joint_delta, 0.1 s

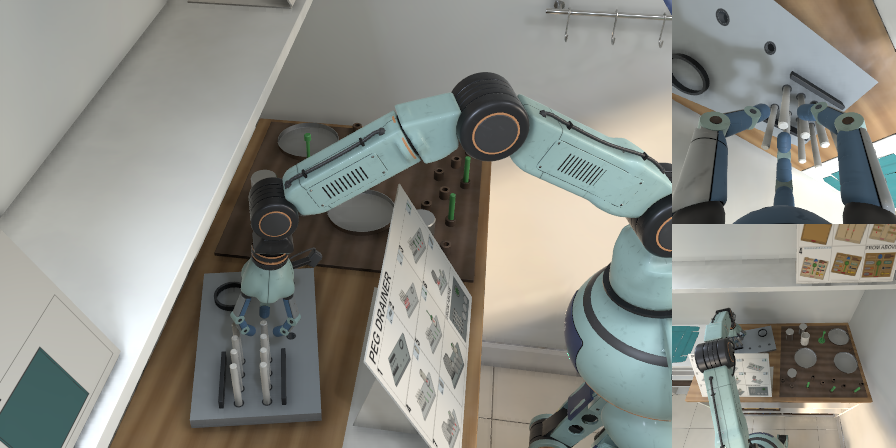R joints -16 46 68 -2 54 -86, 631 181 119, 12 3 -99, -23 97 0, 36, tips 0 -27 146, 22 13 146, -22 13 146. Torso joints 310. Base. Camera 328 1128 1148, 14 -76 -64, -99 -17 -2

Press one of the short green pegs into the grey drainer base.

R513475512506514483502t500499500i502501500m498501500 B500500500
